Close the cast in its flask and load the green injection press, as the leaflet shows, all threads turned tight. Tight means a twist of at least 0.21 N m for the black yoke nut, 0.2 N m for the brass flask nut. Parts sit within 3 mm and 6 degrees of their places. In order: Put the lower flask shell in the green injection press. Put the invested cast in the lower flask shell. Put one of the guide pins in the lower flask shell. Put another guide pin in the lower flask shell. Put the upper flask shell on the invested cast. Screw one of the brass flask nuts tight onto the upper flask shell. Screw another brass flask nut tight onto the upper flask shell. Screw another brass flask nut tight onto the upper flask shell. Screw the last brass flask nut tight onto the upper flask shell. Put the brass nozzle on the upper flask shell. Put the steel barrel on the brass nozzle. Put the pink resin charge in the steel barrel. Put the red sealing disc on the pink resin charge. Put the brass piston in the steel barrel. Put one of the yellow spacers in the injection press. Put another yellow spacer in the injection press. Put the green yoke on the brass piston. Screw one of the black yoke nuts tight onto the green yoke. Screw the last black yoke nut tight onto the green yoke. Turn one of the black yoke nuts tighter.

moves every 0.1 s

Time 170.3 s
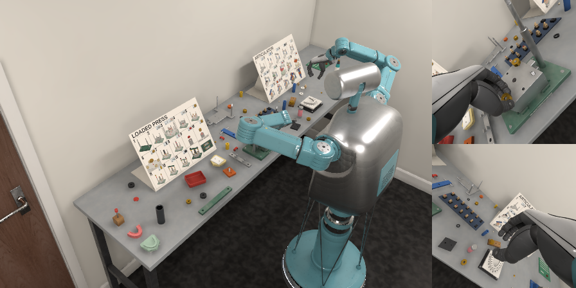C540 R628771713500600500424500565029t515525624i523569625m507569625e714751699 L560824643500600500557500418014t517466623i524438625m506437625e529753569

L499500499500553500500t499486495i499506498m500507497e491488465
L499500499500545499500t498488496i499504499m500506498
L499500500500537499500t498490497i499503499m500505498e502478492
L499500500500532499500t498492497
L499500501500524500500t500496499i500502499m500503499
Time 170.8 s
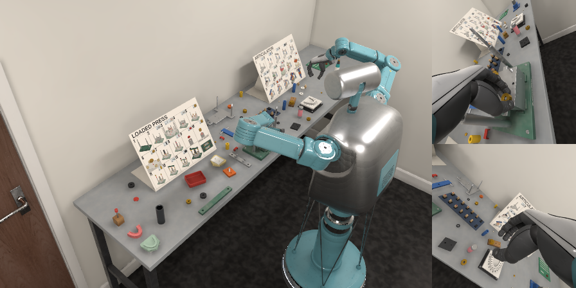C540 R628772713500600500424500565029t515525624i523569625m507569625e715751699 L560824642500600499483499401015t516467624i523437625m506436625e528744559

L499500501501514500500t501500500i501500500m500501500
L499500501500501500500i500499500m500499500
L500501500499486500500t500500499i500498500m500498500e496510495
L501501500500475501500t499501500i500497500m500497500
L500500500501470500500t499501500i500498500
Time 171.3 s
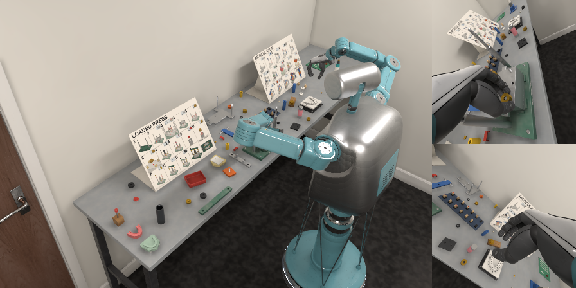C540 R628772713500600500424500565029t515525624i523569625m507569625e714751699 L560824642500600499490499400019t517469624i524435625m506434625e527747559

L500499501500463500500i500499500
L501500501500454500500t500502500m500501500
L501500501501447500500t500502500m500501500
L501499501501445500500e514508541
L501500501500445500500t499501500
